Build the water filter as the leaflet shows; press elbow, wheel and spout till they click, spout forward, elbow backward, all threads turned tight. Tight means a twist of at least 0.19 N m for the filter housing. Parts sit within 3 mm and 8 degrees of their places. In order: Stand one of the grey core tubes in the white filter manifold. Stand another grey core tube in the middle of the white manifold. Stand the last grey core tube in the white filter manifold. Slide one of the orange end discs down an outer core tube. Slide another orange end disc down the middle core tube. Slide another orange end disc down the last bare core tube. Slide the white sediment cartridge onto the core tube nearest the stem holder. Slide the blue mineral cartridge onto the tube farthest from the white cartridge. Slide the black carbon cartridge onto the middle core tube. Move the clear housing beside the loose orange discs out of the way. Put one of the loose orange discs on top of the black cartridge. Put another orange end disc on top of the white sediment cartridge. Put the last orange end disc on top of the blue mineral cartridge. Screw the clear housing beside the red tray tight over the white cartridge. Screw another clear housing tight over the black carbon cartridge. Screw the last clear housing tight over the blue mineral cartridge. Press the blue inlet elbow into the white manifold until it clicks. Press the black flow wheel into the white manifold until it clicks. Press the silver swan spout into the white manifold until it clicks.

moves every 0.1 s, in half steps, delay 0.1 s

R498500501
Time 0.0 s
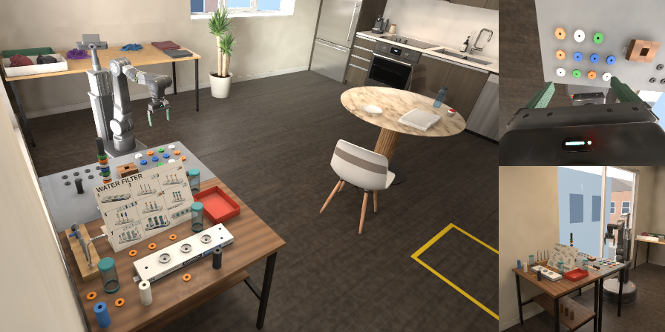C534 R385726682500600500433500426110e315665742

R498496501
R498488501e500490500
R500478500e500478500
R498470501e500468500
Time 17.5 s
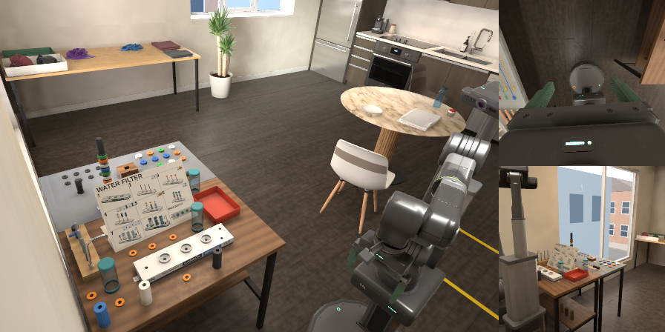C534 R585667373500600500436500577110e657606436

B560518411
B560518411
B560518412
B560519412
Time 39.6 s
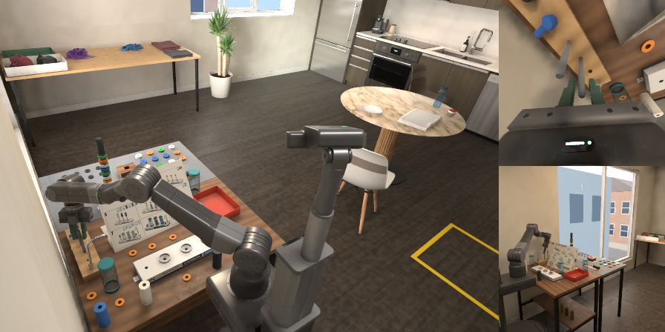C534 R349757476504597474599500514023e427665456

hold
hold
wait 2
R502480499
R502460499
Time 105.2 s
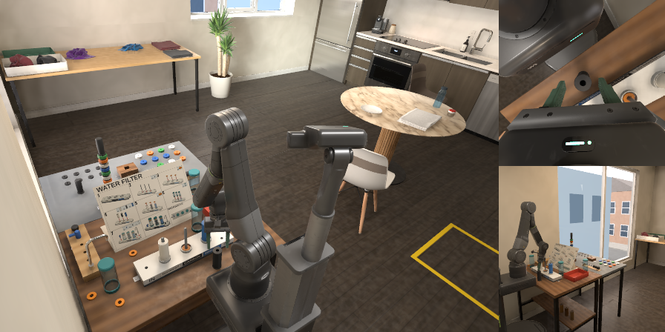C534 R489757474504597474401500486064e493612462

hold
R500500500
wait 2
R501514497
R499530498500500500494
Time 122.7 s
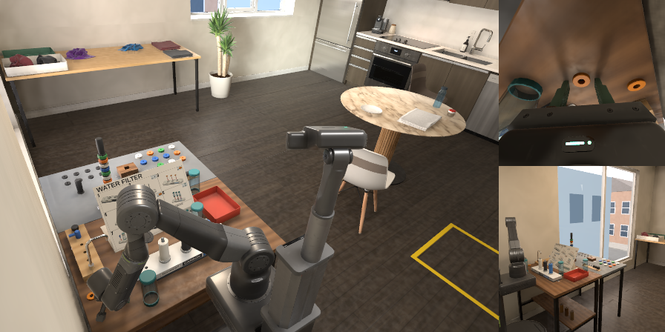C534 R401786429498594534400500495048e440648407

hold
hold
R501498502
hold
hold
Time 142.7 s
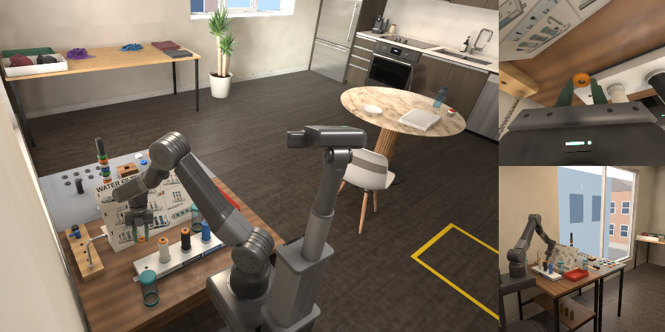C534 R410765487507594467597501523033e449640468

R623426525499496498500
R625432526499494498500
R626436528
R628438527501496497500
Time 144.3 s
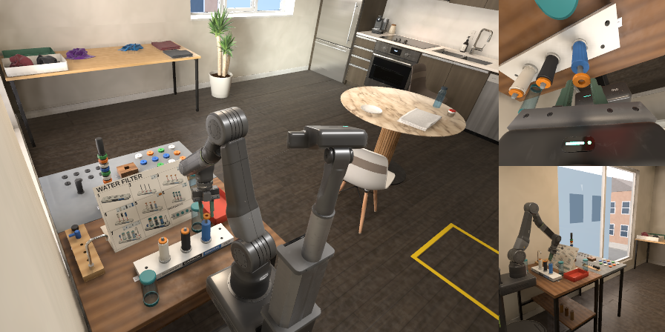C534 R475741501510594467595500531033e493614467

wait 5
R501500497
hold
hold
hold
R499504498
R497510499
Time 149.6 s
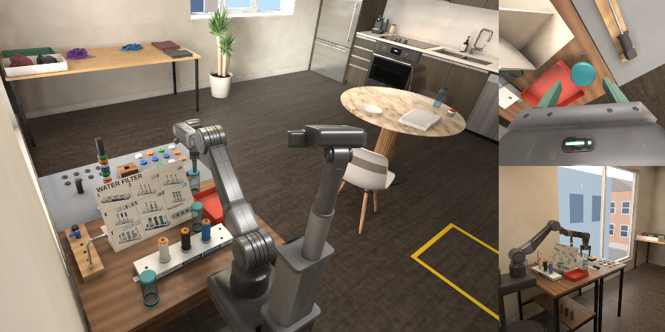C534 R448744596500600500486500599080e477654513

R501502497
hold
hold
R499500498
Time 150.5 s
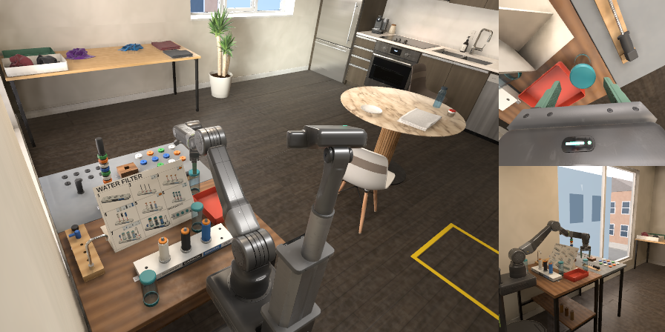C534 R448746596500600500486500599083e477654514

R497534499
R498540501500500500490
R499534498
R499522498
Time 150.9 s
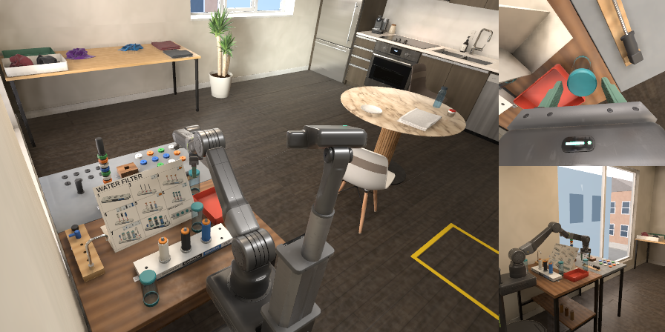C534 R448753596500600499486501599073e475658515

hold
hold
R501498497501500502472
hold
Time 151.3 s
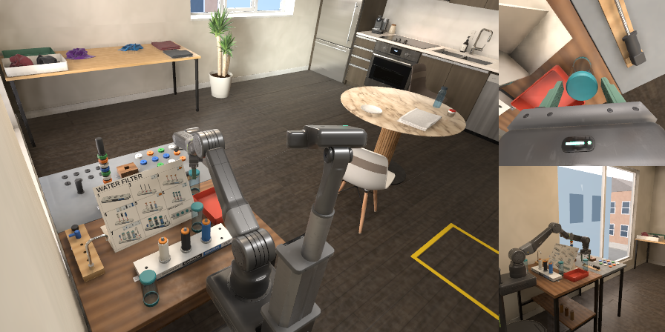C534 R447755596500600500486500599063e475659516

hold
hold
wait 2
R502482499
R503460496
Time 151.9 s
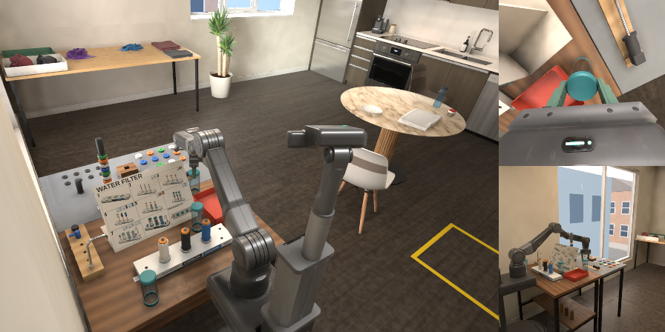C534 R448755596500600500486500599057e475659516

R505424488502498499500
R511398477502496499500
R521386453500490500500
R533394432498484501500
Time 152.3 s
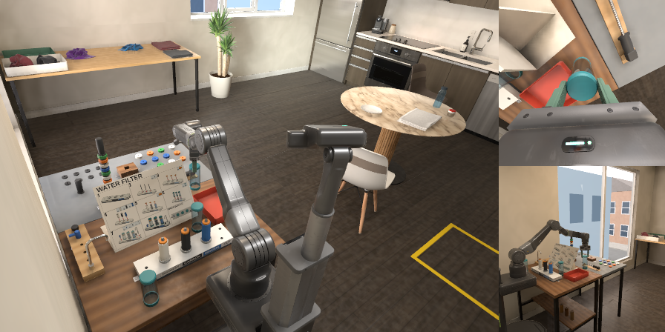C534 R449741594500600501485499599057e478650511

R543410413500480500500
R550428400499478498500
R554446390499476498500
R557460386499474498500
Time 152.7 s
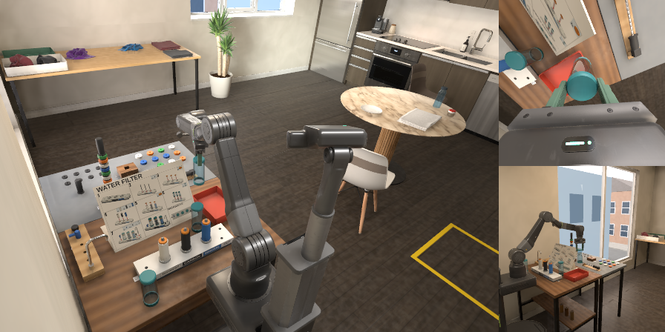C534 R457722577500600501471499596057e487630494

R557470382497474499500
R551474380498474501500
R539476377500472500500
R525474373499470498500
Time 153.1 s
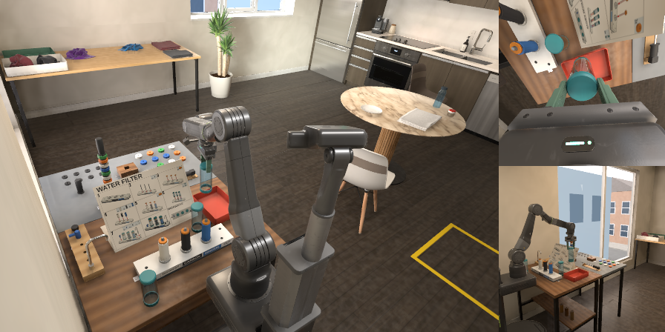C534 R469715552499600500454499589057e498615474

R505474372497470499500
R486474375498470501500
R465474379500470500500
R447474383500470500500
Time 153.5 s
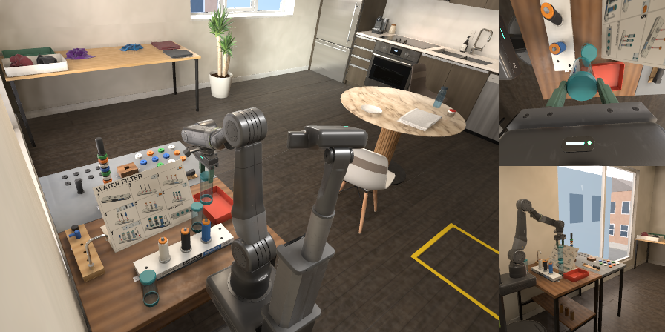C534 R471709525500600500435500576057e508607452

R432476389498472501500
R423478393498472501500
R416480397498472501500
R414484398498474501500
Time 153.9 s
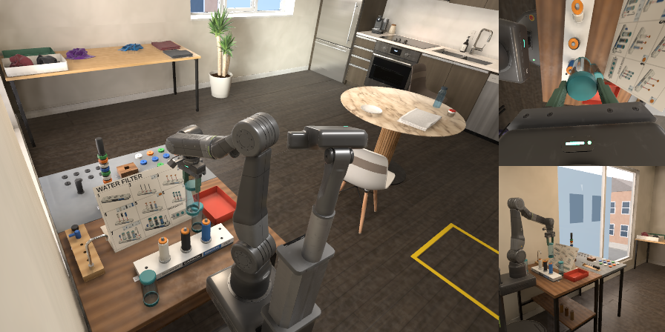C534 R457704501500600501420499560057e514605440

R418490400498474501500
R421498406498476501500
R437516424498480501500
R455534447498486501500
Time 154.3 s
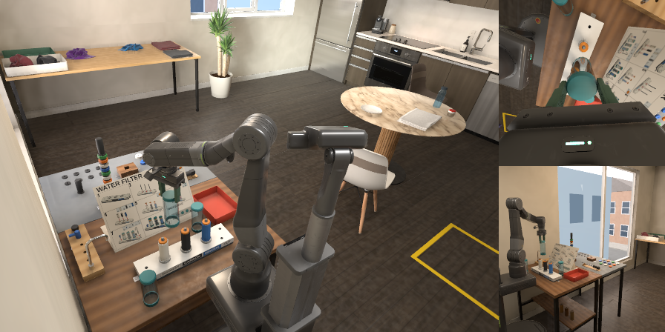C534 R440702480500600501410500544057e513605438

R475534472498492501500
R491526491
R499514498
R500506500
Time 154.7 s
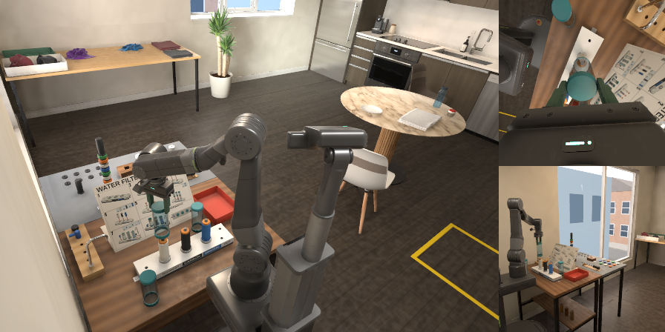C534 R434709472500600500407500538057e507606438

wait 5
R503500501
hold
hold
R501498502
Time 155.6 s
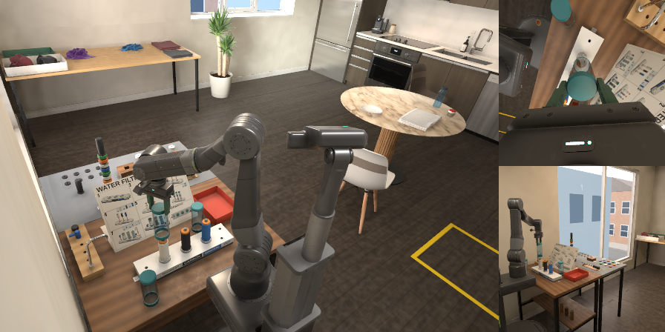C534 R434710472500600500407500538057e507606438

hold
hold
R502506499500496500500
R504514498500488500500
R502526499500470500500
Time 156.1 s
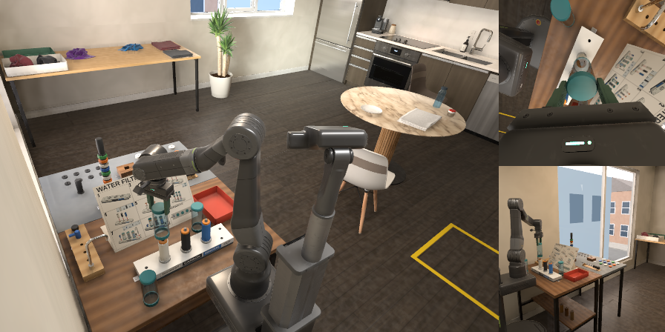C534 R434710473500600500407500537057e507606438

R502536499500452500500
R500548500500434500500
R503556501500422500500
R503562501500416500500
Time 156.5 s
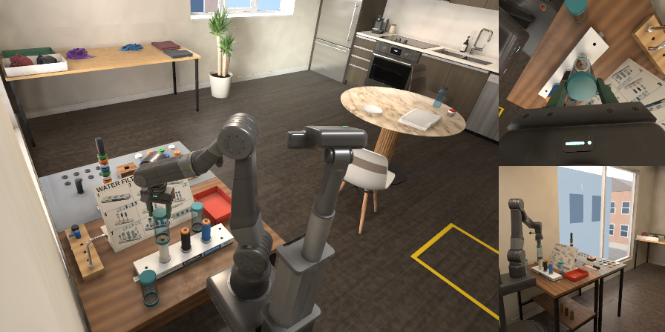C534 R434718472500600500400500503057e502607439

R503560501500416500500
R500558500501418502500
R502556499501422502500
R503548501500432500500
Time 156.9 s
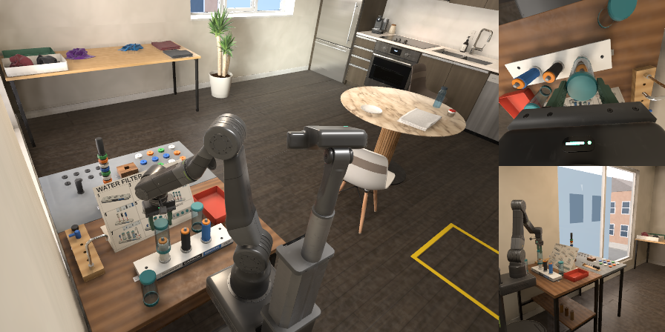C534 R434732473500600500417500445057e493609442

R503538501500446500500
R503526501498464501500
R502514499500478500500
R502504499500490500500
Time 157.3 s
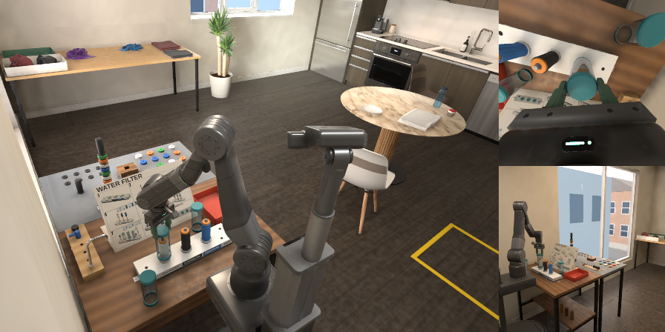C534 R434741473500600500446500416057e486611443

R502500499
hold
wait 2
R503500501
R504504500500498500500
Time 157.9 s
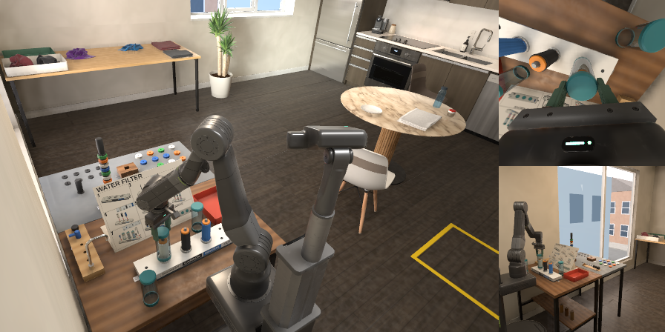C534 R434741472500600500450500414057e485611444

R504508500
R503508501
R502506499
R500498500
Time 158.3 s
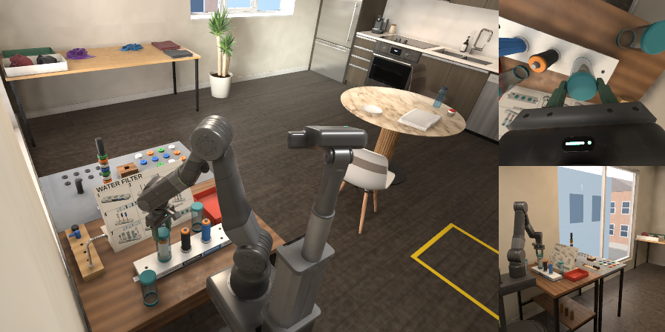C534 R434742473500600500451500413057e484612444

hold
R503494501
hold
hold
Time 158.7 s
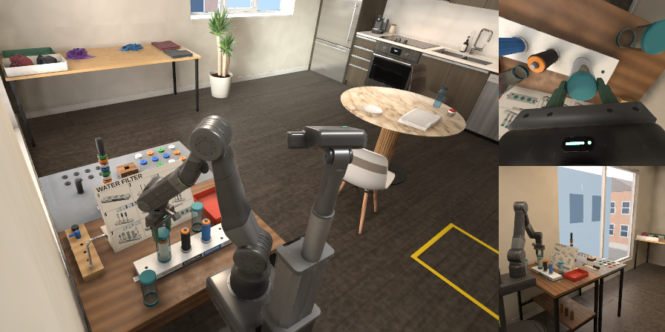C534 R434743472500600500451500413057e484612444

hold
R503496501
R503494501
R503494501
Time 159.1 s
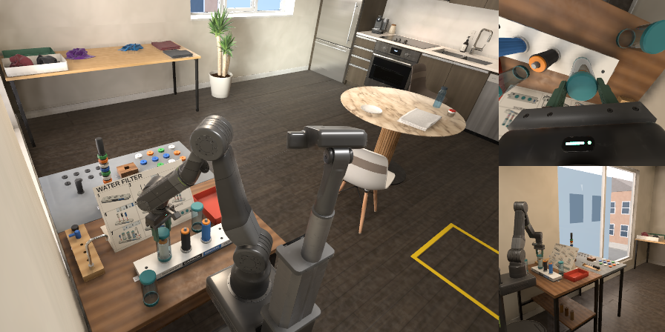C534 R434742473500600500451500413057e485612444

R502496499
hold
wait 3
R499502498
R499506498
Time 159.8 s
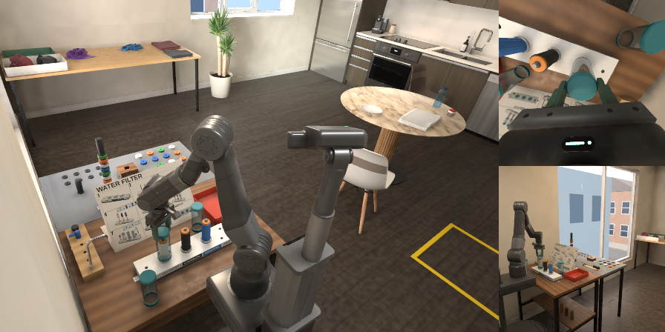C534 R434742473500600500451500413057e485611444

R502508499
R503506501
hold
hold
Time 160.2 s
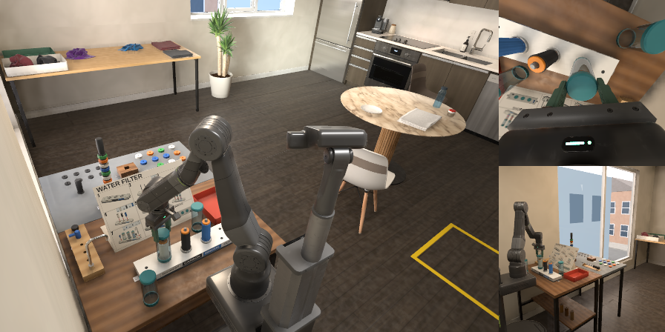C534 R434743472500600500451500413057e484612444

R500500500501526502500
R501500502501554502500
R501500502501582502500
R501500502501604502500
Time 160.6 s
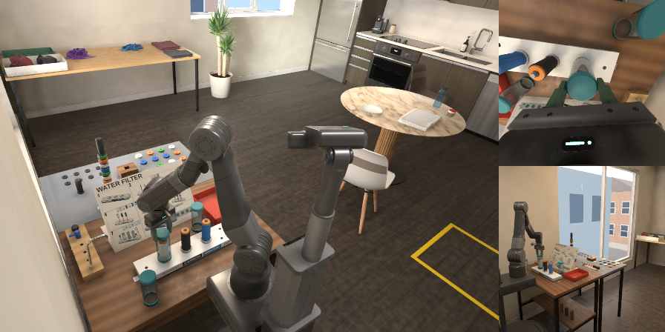C534 R434743472500600500429500429057e484612444

R501500502501616502500
R501500502501618502500
R501500502501618502500
R501500502501618502500
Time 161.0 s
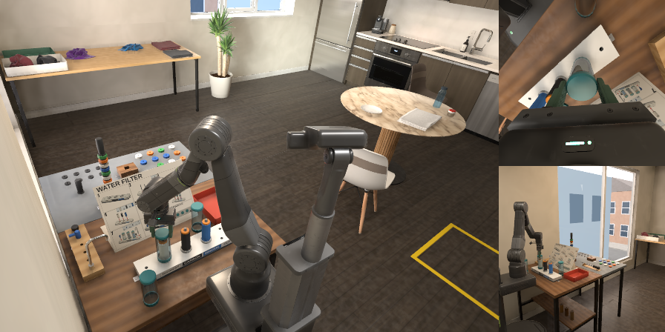C534 R434743472500600500400500507057e484612444

R503500501500618500500
R503500501500618500500
R504500503500620500500
R504500503500620500500
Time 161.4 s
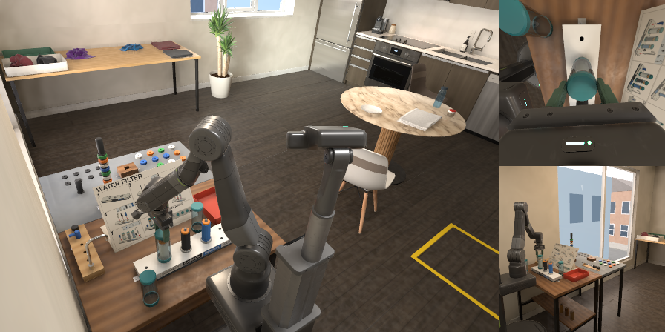C534 R434743472500600500442500582057e484612444

R503500501500618500500
R504500500500618500500
R504500500500618500500
R504500500500618500500
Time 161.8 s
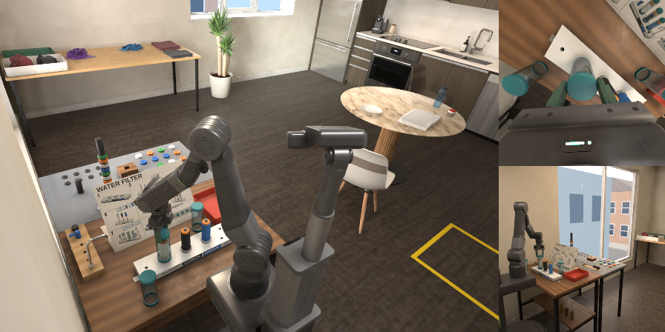C534 R434743473500600500527500596057e484612444

R504500500500618500500
R504500500500618500500
R504500500500618500500
R504500498500618500500
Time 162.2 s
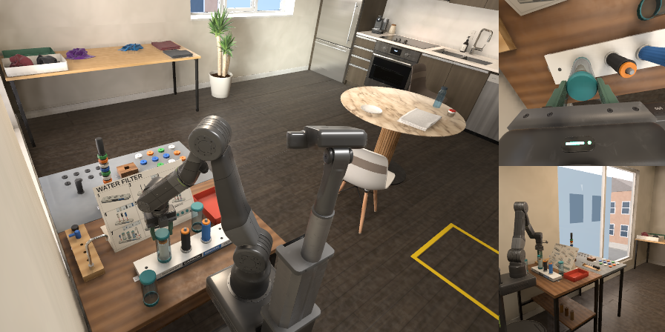C534 R434743473500600500591500541057e484612444

R502500499500618500500
R502500499500618500500
R502500499500618500500
R502500499500618500500
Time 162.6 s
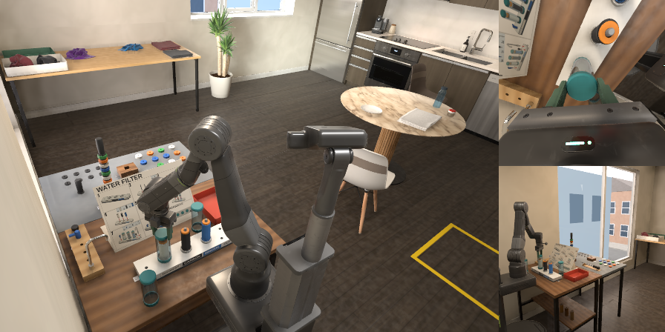C534 R434744473500600500589500455057e483612444

R502500499500618500500
R502502499500614500512
R502500499501594502500
R500500500501564502500
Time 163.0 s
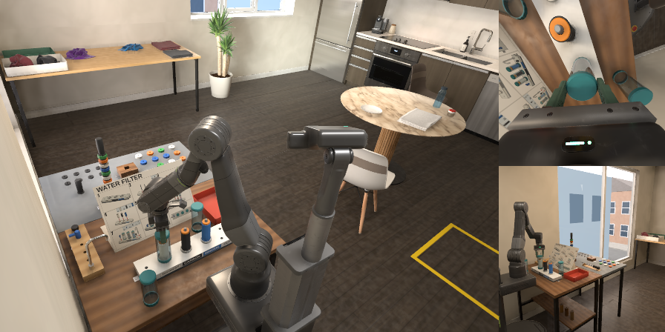C534 R434744473500600500526500403057e483612444

R500500500500514500500
R500500500500462500500
R503500501500420500500
R503498501500396500500
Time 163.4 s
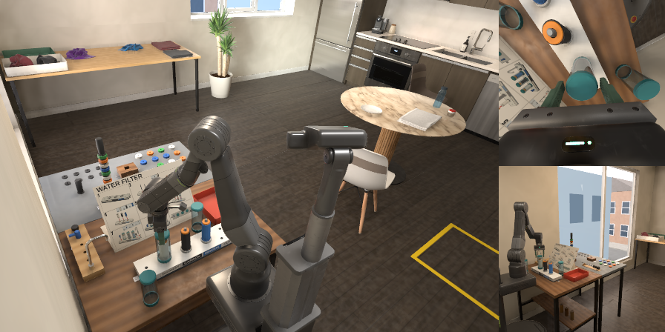C534 R434744473500600500528500404069e483612444

R503498501500386500500
R502500499500384500500
R502500499500382500500
R502498499500382500500
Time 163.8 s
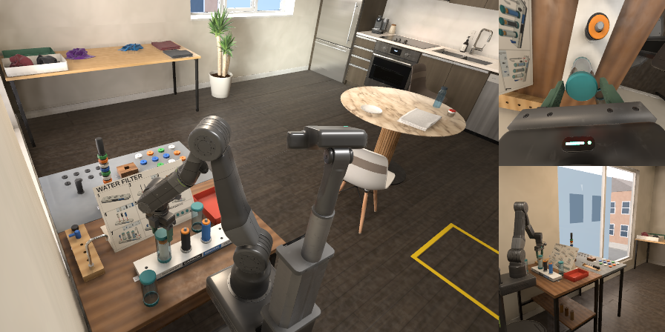C534 R434744473500600500591500458069e483612444

R503498501500384500500
R503500501500384500500
R500500500500384500500
R500500500500384500500
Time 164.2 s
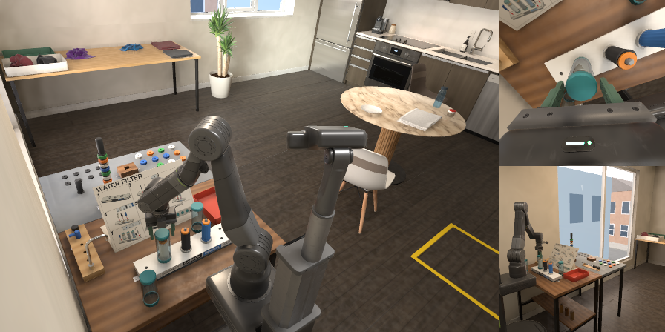C534 R434744473500600500591500542069e483612444

R502498499500384500500
R503498501500382500500
R503498501502382499500
R503500501502384499500
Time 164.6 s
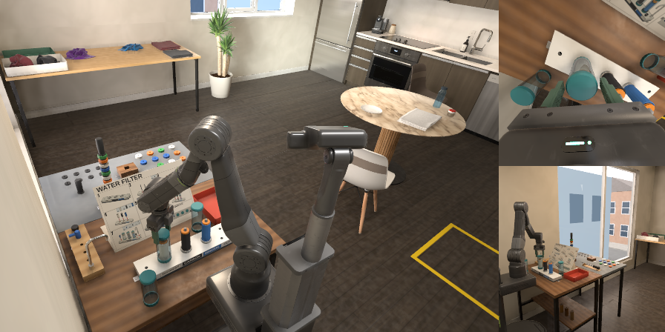C534 R434744473500600500526500597069e483612444

R502500499500384500500
R500500500500384500500
R500498500500384500500
R502498499500382500500
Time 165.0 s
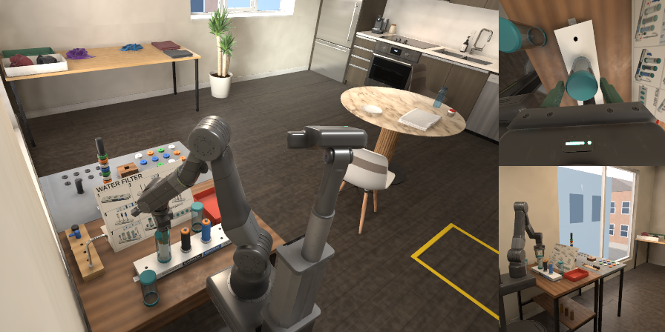C534 R434744473500600500443500582069e483612444

R503500501500382500500
R503500501500388500478
R502498499500408500500
R502498499501438502500
